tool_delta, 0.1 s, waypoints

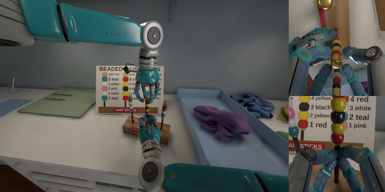R 11 303 323, -8 0 100, 71 70 5, 4, tips 0 -8 121, 10 0 122, 0 9 122, -9 0 122. L 12 203 332, 1 100 0, -36 0 93, 25, tips 0 20 123, 19 0 123, 0 -19 123, -19 0 123. Base. Head 0 30. Camera 401, 0 50 87, 100 0 0

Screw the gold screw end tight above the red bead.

R499499500500500500496t500518487i470499475m501470475r530499476 L500500500500500420499t500500500i499500500m500501500r500500500 B499500500 E503500
